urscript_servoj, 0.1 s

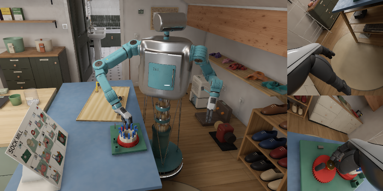R joints 66 41 -91 87 94 -38 -41, 464 -129 56, 1 1 -100, 25 97 1, 0, tips 6 53 116, 23 57 124, 9 56 123. L joints -45 14 35 144 39 -73 -4, 193 365 89, -14 -3 -99, -99 -5 15, 96, tips 15 12 123, 21 -106 124, 4 -106 125. Torso joints 391. Base. Camera 1375 310 794, -84 -30 -45, -34 94 1
servoj([1.1503, 0.7130, -1.5835, 1.5173, 1.6359, -0.6645, -0.7135]) # right
rq_move(255) # right
set_thumb([0.006, 0.053, 0.116]) # right
set_index([0.023, 0.057, 0.124]) # right
set_middle([0.009, 0.056, 0.123]) # right
servoj([-0.7883, 0.2477, 0.6036, 2.5137, 0.6734, -1.2755, -0.0734]) # left
rq_move(0) # left
set_thumb([0.015, 0.012, 0.123]) # left
set_index([0.021, -0.106, 0.124]) # left
set_middle([0.004, -0.106, 0.125]) # left
set_torso([0.391])
set_base([0.000, 0.000, 0.0000])

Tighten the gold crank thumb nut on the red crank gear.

servoj([1.1572, 0.7492, -1.6202, 1.5977, 1.4841, -0.6054, -0.4764]) # right
rq_move(254) # right
set_thumb([0.019, 0.073, 0.105]) # right
set_index([0.020, 0.039, 0.117]) # right
set_middle([0.005, 0.039, 0.115]) # right
servoj([-0.7943, 0.2435, 0.6048, 2.5181, 0.6729, -1.2717, -0.0756]) # left
set_base([0.000, 0.000, -0.0005])
